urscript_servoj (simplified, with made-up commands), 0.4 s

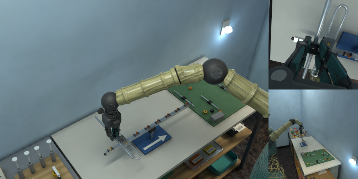R joints 120 -14 45 59 -34 -70 61, 828 270 1003, 0 0 -100, -19 -98 0, 21. Torso joints 596. Base. Camera 51 966 2231, 50 -55 -67, -74 -67 0
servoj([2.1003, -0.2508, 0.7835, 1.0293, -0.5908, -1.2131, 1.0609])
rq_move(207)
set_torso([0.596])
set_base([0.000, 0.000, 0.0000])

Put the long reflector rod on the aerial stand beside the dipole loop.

servoj([2.0758, -0.2862, 0.7816, 0.9986, -0.5788, -1.2090, 1.0711])
rq_move(255)
